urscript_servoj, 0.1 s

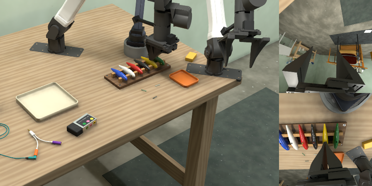R joints 81 32 79 68 91 19, 109 74 52, 2 3 -100, -88 48 0, 3. L joints -24 -37 125 54 82 -5, 268 370 165, 61 12 -78, -26 96 -6, 75. Camera 1527 302 886, -81 -15 -57, -21 98 3
servoj([1.4077, 0.5625, 1.3702, 1.1790, 1.5845, 0.3365]) # right
rq_move(246) # right
servoj([-0.4171, -0.6462, 2.1849, 0.9422, 1.4300, -0.0794]) # left
rq_move(0) # left

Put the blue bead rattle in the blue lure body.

servoj([1.4077, 0.5625, 1.3645, 1.1861, 1.5844, 0.3370]) # right
rq_move(255) # right
